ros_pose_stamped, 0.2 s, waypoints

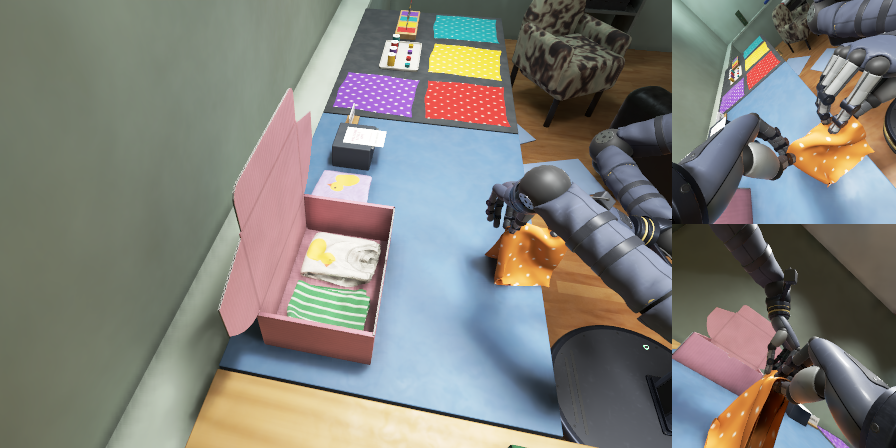R 484 9 951, 88 5 -47, 47 2 88, 0, tips 14 37 125, 21 50 126, 2 50 126, -12 47 122, -28 49 110. L 576 10 952, 0 0 -100, 0 100 0, 0, tips 20 -41 124, 21 -56 126, 9 -52 126, -12 -47 122, -28 -49 109. Base. Camera 812 648 1588, 14 -66 -73, -98 -19 -1
right_pose: {position: {x: 0.4845, y: 0.0092, z: 0.9513}, orientation: {x: 0.589, y: 0.621, z: 0.376, w: 0.355}}
right_gripper: {position: 0.0000}
right_thumb: {thumb_x: 0.0143, thumb_y: 0.0367, thumb_z: 0.1254}
right_index: {index_x: 0.0210, index_y: 0.0503, index_z: 0.1256}
right_middle: {middle_x: 0.0024, middle_y: 0.0496, middle_z: 0.1256}
right_ring: {ring_x: -0.0124, ring_y: 0.0471, ring_z: 0.1217}
right_little: {little_x: -0.0279, little_y: 0.0495, little_z: 0.1095}
left_pose: {position: {x: 0.5761, y: 0.0102, z: 0.9524}, orientation: {x: 0.002, y: 1.000, z: -0.002, w: 0.002}}
left_gripper: {position: 0.0000}
left_thumb: {thumb_x: 0.0201, thumb_y: -0.0414, thumb_z: 0.1236}
left_index: {index_x: 0.0211, index_y: -0.0564, index_z: 0.1260}
left_middle: {middle_x: 0.0085, middle_y: -0.0522, middle_z: 0.1264}
left_ring: {ring_x: -0.0124, ring_y: -0.0472, ring_z: 0.1220}
left_little: {little_x: -0.0279, little_y: -0.0492, little_z: 0.1093}
base: {forward: 0.0000, left: 0.0000, turn_left: 0.000}

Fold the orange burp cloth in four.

right_pose: {position: {x: 0.4906, y: 0.0257, z: 0.9702}, orientation: {x: 0.589, y: 0.621, z: 0.376, w: 0.355}}
right_thumb: {thumb_x: 0.0201, thumb_y: 0.0790, thumb_z: 0.1024}
right_index: {index_x: 0.0185, index_y: 0.0258, index_z: 0.1137}
right_middle: {middle_x: 0.0049, middle_y: 0.0389, middle_z: 0.1198}
right_ring: {ring_x: -0.0124, ring_y: 0.0473, ring_z: 0.1217}
right_little: {little_x: -0.0278, little_y: 0.0494, little_z: 0.1095}
left_pose: {position: {x: 0.5813, y: 0.0255, z: 0.9712}, orientation: {x: 0.002, y: 1.000, z: -0.001, w: 0.001}}
left_thumb: {thumb_x: 0.0211, thumb_y: -0.0764, thumb_z: 0.1036}
left_index: {index_x: 0.0190, index_y: -0.0329, index_z: 0.1149}
left_middle: {middle_x: 0.0052, middle_y: -0.0391, middle_z: 0.1194}
left_ring: {ring_x: -0.0124, ring_y: -0.0478, ring_z: 0.1220}
left_little: {little_x: -0.0279, little_y: -0.0497, little_z: 0.1093}
base: {forward: -0.0002, left: 0.0000, turn_left: 0.000}
